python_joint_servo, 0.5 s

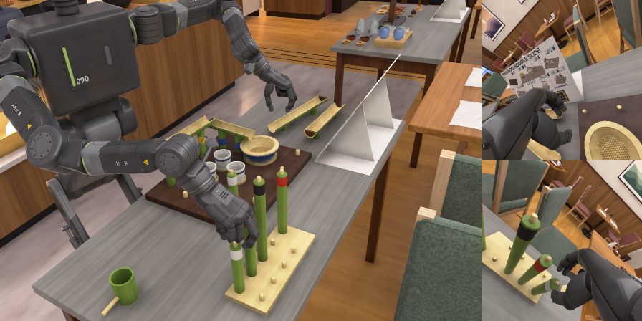R joints 67 4 -48 48 39 -62 10, 679 -37 178, 0 0 -100, 93 37 0, 37, tips 15 21 125, 24 73 126, 6 73 125, -10 40 66, -21 39 60. L joints 84 96 -101 127 41 -69 85, 346 472 190, 0 0 -100, -75 -66 0, 37, tips 15 -21 124, 23 -73 125, 6 -73 126, -10 -40 66, -21 -39 60. Torso joints 326. Base. Camera 1198 -459 801, -63 55 -54, 69 72 -6
right.servo_j([1.162, 0.071, -0.843, 0.829, 0.677, -1.083, 0.177])
right.gripper.move(0.037)
right.move_thumb(0.015, 0.021, 0.125)
right.move_index(0.024, 0.073, 0.126)
right.move_middle(0.006, 0.073, 0.125)
right.move_ring(-0.010, 0.040, 0.066)
right.move_little(-0.021, 0.039, 0.060)
left.servo_j([1.471, 1.682, -1.756, 2.224, 0.723, -1.200, 1.489])
left.gripper.move(0.037)
left.move_thumb(0.015, -0.021, 0.124)
left.move_index(0.023, -0.073, 0.125)
left.move_middle(0.006, -0.073, 0.126)
left.move_ring(-0.010, -0.040, 0.066)
left.move_little(-0.021, -0.039, 0.060)
torso.move(0.326)
base.move(0.000, 0.000, 0.000)

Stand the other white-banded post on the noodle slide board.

right.servo_j([1.129, 0.062, -0.846, 0.792, 0.666, -1.027, 0.162])
right.gripper.move(0.023)
right.move_thumb(0.015, 0.028, 0.125)
right.move_index(0.024, 0.063, 0.126)
right.move_middle(0.006, 0.066, 0.125)
left.move_index(0.023, -0.072, 0.125)
left.move_middle(0.006, -0.072, 0.126)
